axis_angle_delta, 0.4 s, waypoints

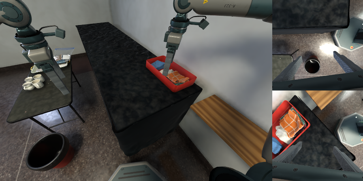R 566 -220 240, 1 -1 -100, -86 51 -2, 119. L 502 289 224, 0 0 -100, -88 -47 0, 119. Base. Head -6 46. Camera 135 -7 522, 69 -7 -72, -10 -100 0

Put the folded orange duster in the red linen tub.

right position: -4.4 3.9 2.6; rotation: 0.06 0.05 1.00 12.9; gripper: 12.8
left position: -0.2 -0.7 2.2; rotation: 0.00 0.03 -1.00 2.8; gripper: 12.8
base: 0.0 0.0 0.0
